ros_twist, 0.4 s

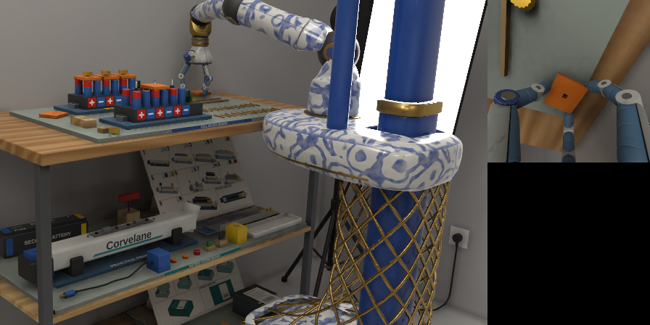R 678 -69 894, 0 -1 -100, 99 -17 0, 64, tips 0 -40 146, 36 20 146, -35 20 147. Base. Camera -918 1400 1186, 66 -71 -24, -72 -69 5

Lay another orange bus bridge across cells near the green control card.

twist: {linear: {x: 0.000, y: 0.001, z: 0.043}, angular: {x: 0.00, y: 0.00, z: 0.00}}
gripper: {position: 0.050}
thumb: {thumb_x: 0.000, thumb_y: 0.000, thumb_z: 0.000}
index: {index_x: 0.000, index_y: 0.000, index_z: 0.000}
middle: {middle_x: 0.000, middle_y: 0.000, middle_z: 0.000}
cmd_vel: {linear: {x: 0.000, y: 0.000}, angular: {z: 0.000}}
